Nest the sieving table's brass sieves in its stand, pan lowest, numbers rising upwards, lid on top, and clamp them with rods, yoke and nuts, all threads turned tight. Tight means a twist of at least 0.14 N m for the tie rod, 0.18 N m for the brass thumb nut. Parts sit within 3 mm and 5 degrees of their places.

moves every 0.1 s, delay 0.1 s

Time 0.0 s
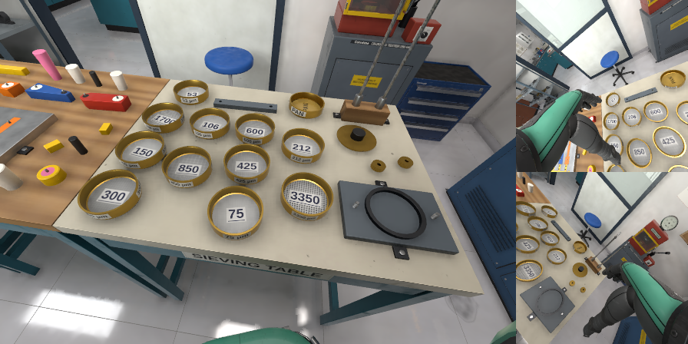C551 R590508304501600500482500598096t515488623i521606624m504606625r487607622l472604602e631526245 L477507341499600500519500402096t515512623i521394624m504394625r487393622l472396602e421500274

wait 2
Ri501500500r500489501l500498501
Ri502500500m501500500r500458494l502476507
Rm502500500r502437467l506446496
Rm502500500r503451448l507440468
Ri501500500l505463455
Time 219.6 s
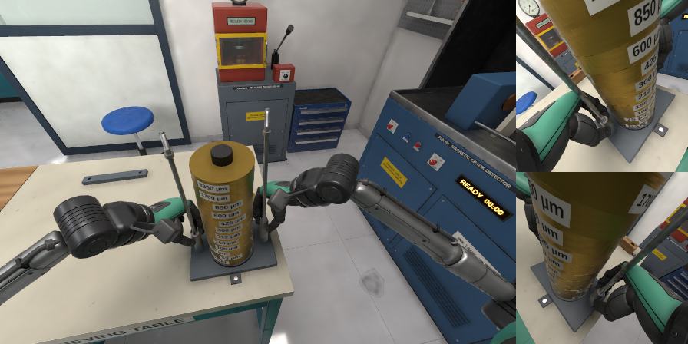C543 R508602321482597483442503582012t515531624i523560625m506557625r490543556l478542551e602582271 L469606313523597498477503403012t516467625i524439626m506441625r490457556l478458551e392577232

R500494500
hold
Lt504482493
hold
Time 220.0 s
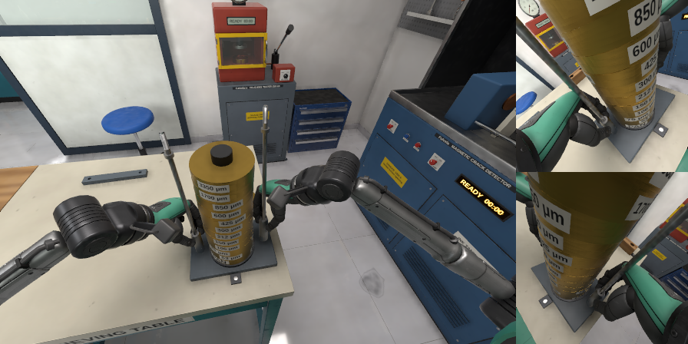C543 R508601321482597483442503581012t515531624i523560625m506557625r490543556l478542551e602582271 L469606313523597498477503403012t516467625i524439626m506441625r490457556l478458551e392577232

hold
R501496499
R501494500
R503492501500500501500
R507493502500501502500
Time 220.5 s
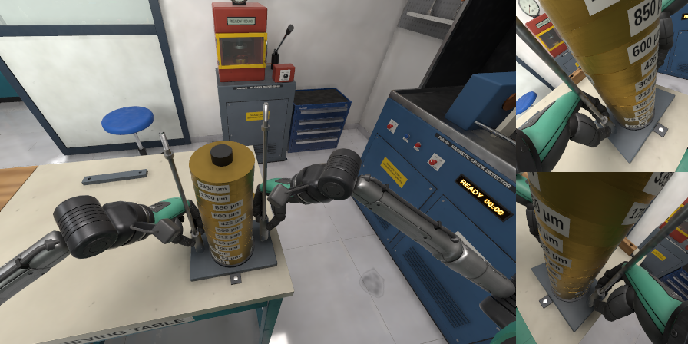C543 R508599321482597483442503581012t515531624i523560625m506557625r490543556l478542551e602582271 L469606313523597498477503403012t515467624i524439626m506441625r490457556l478458551e392577232

R511497503500501503500
R514502504500500504500
R511503504
R508501502500500502500t503515495m500495498
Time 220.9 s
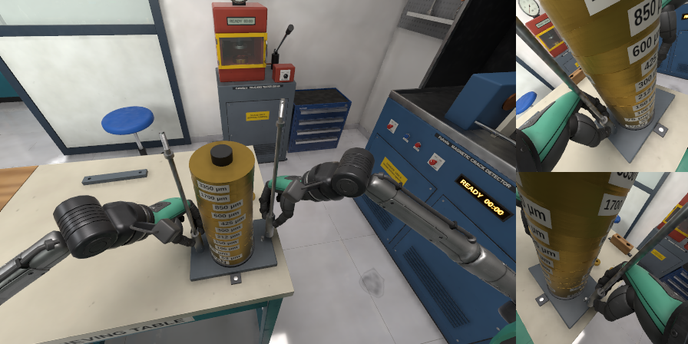C543 R512599323477596483442501582012t515531624i523560625m506557625r490543556l478542551e606580269 L469606313523597498477503403012t515467624i524439626m506441625r490457556l478458551e392577232

hold
hold
R500499500
hold
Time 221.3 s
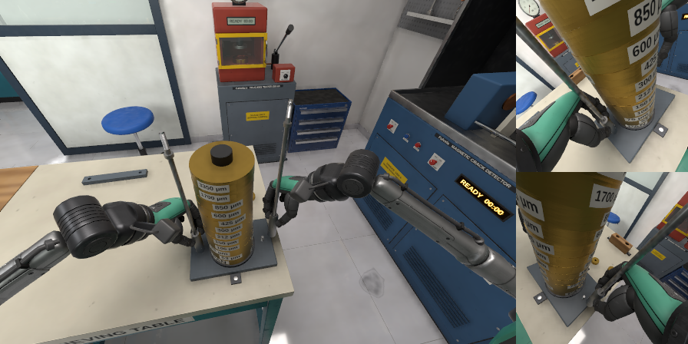C543 R514600324476596483442500582012t515531624i523560625m506557625r490543556l478542551e607579267 L469606313523597498477503403012t515467624i524439626m506441625r490457556l478458551e392577232

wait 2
R498499499
R496499498500500499500
R492500496500500498500
R489500495501500497500
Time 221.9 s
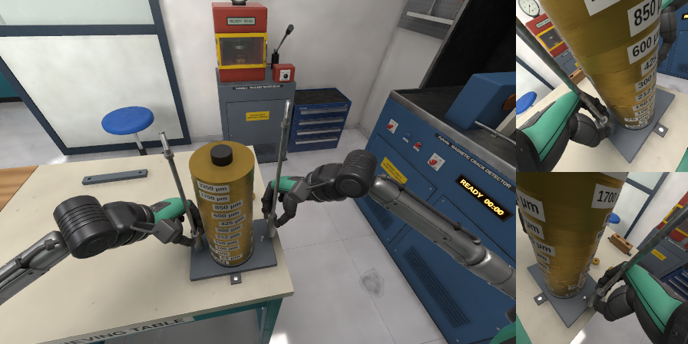C543 R513600323477596483442501582012t515531624i523560625m506557625r490543556l478542551e606580268 L469606313523597498477503403012t515467624i524439626m506441625r490457556l478458551e392577232

R489501495501500497500
R491501495501500497500
R494502497
R498503499
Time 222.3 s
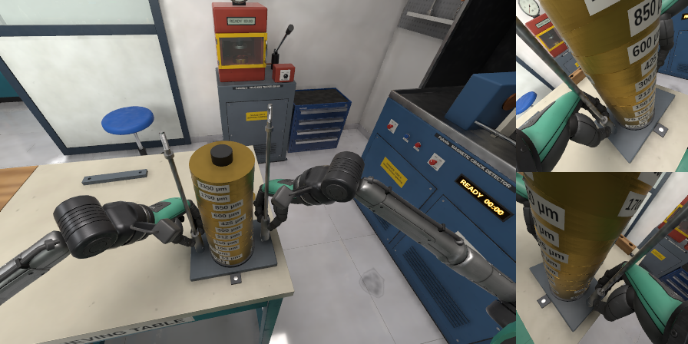C543 R508601322481597484443502582012t515531624i523560625m506557625r490543556l478542551e603582270 L469606313523597498477503403012t515467624i524439626m506441625r490457556l478458551e392577232

R500504499
R501503499
R501504499
R501505500
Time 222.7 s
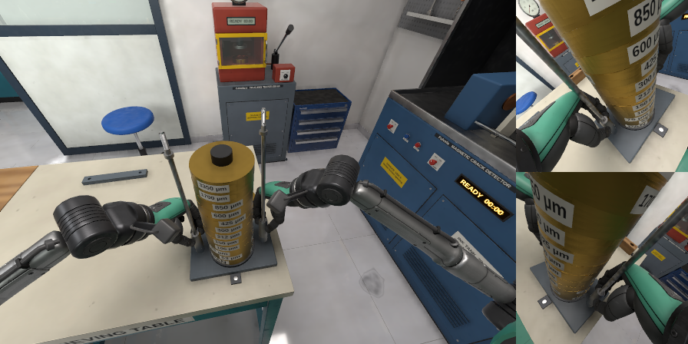C543 R508602321481597484443502582012t516531624i523560625m506556625r490543556l478542551e602582270 L469606313523597498477503403012t515467624i524439626m506441625r490457556l478458551e392577232

R501505499
Rt501515496m500496499 L500497500
hold
hold
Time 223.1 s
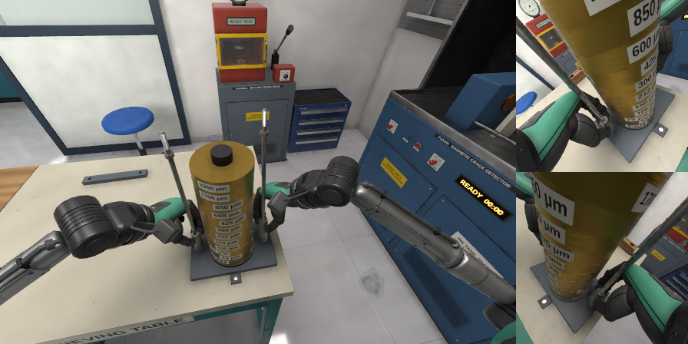C543 R508602322481597485443501582012t516531624i523560625m506556625r490543556l478542551e602582270 L469606313523597498477503403012t515467624i525438626m506441625r490457556l478458551e392577232

R501502500500500500500
R500500500501500500500
R500500500500500501500
R500500499499500502500
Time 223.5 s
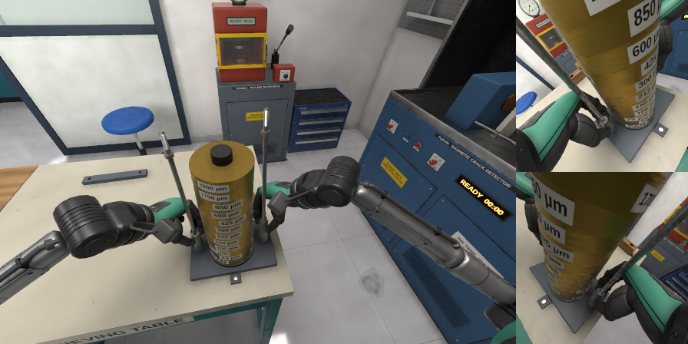C543 R508602322481597485443501582012t516531624i523560625m506556625r490543556l478542551e602582270 L469606313523597498477503403012t515467624i525439626m506441625r490457556l478458551e392577232

R500500499498500501500 Lt504483495
R500500499497500499500
R501500499498500498500
R501500499499500497500
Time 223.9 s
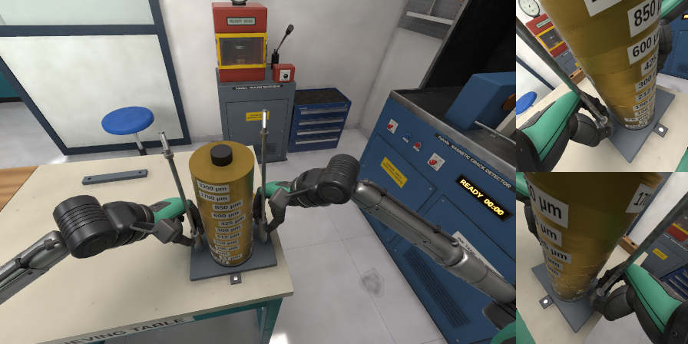C543 R508602321481596482443504582013t516531624i523560625m506556626r490543556l478542551e602582270 L469606313523597498477503403012t515467624i525439626m506441625r490457556l478458551e392577232

R501500499501500497500
R500500500503500498500
R500500500503499499500
R501500501503500501500
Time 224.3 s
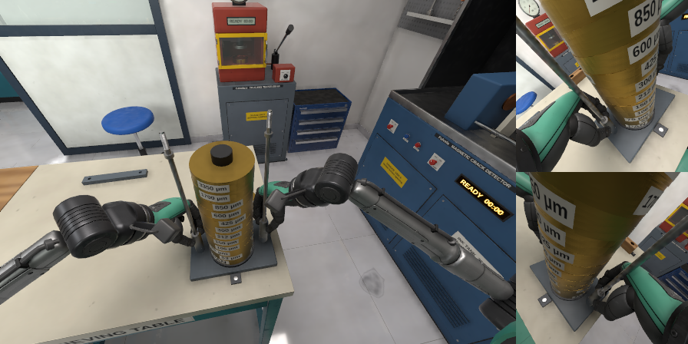C543 R508602321484597484442503582013t515531624i523560625m506556626r490543556l478542551e602582271 L469606313523597498477503403012t515467624i525439626m506441625r490457556l478458551e392577232

R500500501502500503500
R500500500501500503500t500516495i499490497m499496498
R500501500499500501500
R500502499498500500500
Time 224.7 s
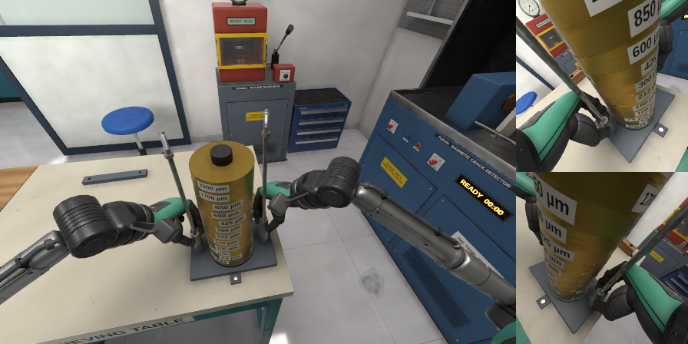C543 R508602322481597486442501582012t515531624i524560625m506556625r490543556l478542551e603582270 L469606313523597498477503403012t515467624i525439626m506441625r490457556l478458551e392577232

R500502499498500499500
hold
hold
R500501500502500501500
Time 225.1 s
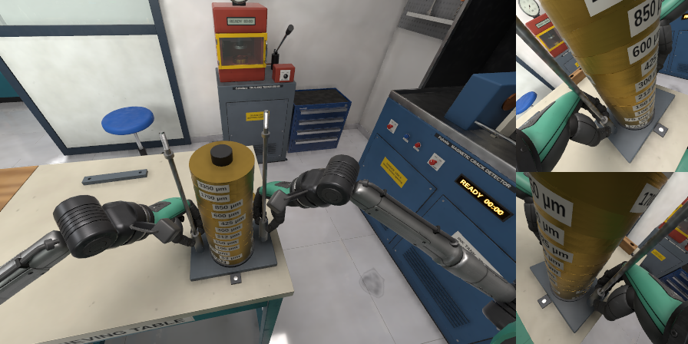C543 R508602322481597484442502582012t515531624i524560625m506556625r490543556l478542551e602582270 L469606313523597498477503403012t515467624i525439626m506441625r490457556l478458551e392577232

R500500500503500502500
R500500500501500502500
R499501499499500503500
R499501499497500502500
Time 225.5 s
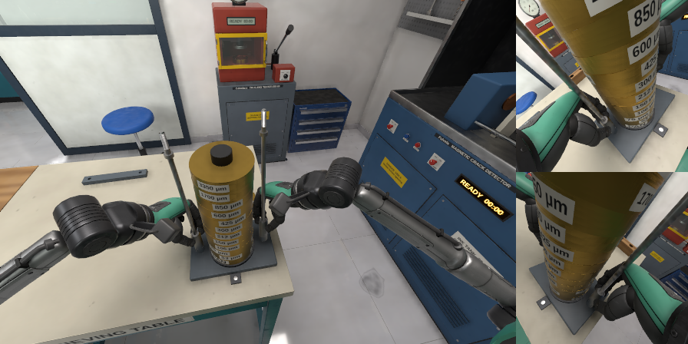C543 R508602322479597486443499582012t514531624i524560625m506556625r490543556l478542551e603582269 L469606313523597498477503403012t515467624i525439626m506441625r490457556l478458551e392577232

R500501498496500501500
R500501499497500499500
R501500498497500498500
R501500498498500497500
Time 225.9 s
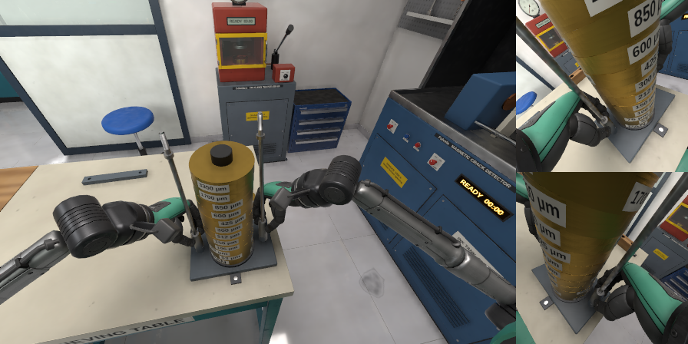C543 R507602321479596482443503582012t514531624i524560625m505557625r490543556l478542551e603582269 L469606313523597498477503403012t515467625i525439626m506441625r490457556l478458551e392577232

R501500499499499496500t503515496
R501500499500499496500
R501500500502500496500
R501500500503500497500
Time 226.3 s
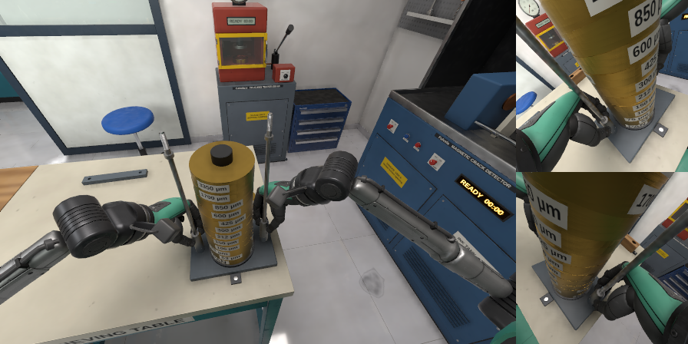C543 R508602321484597482442506582012t514531624i524560625m506557625r490543556l478542551e601582272 L469606313523597498477503403012t515467625i525439626m506441625r490457556l478458551e392577232

R501500501504500499500
R501500501504500501500
R500500501504500502500
R500500501503500502500
